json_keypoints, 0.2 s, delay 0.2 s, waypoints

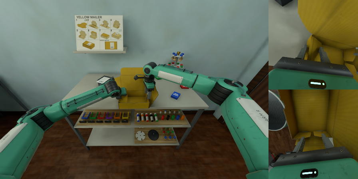R 679 -101 876, 0 0 -100, 99 16 0, 62. L 696 98 853, 63 -14 -76, 3 -98 21, 45. Base. Head 0 35. Camera 139 2 1300, 82 0 -57, 0 -100 0
{"right": {"points": [678.4, -100.5, 995.8, 638.4, -106.9, 875.7, 719.2, -94.1, 876.0]}, "left": {"points": [620.3, 115.0, 944.5, 697.0, 66.0, 859.8, 694.9, 129.6, 846.1]}, "base": [0.0, 0.0, 0.000], "head": [-0.001, 0.610]}

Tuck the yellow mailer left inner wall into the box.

{"right": {"points": [680.1, -100.7, 978.8, 637.5, -107.4, 859.3, 720.0, -94.2, 858.3]}, "left": {"points": [623.1, 101.4, 923.6, 697.9, 84.5, 829.5, 696.7, 121.0, 829.1]}, "base": [-0.6, -0.6, -0.001], "head": [-0.004, 0.611]}
